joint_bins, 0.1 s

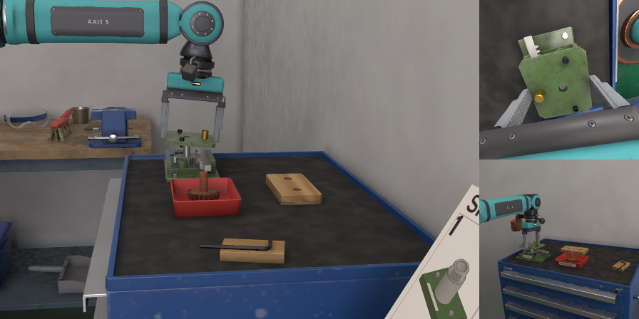R joints 7 8 82 0 95 -91, 714 -83 1040, -10 1 -100, -99 11 10, 96. Camera 494 -1310 1277, 25 94 -23, 97 -25 1

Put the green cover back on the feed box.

128 127 130 128 124 128 199
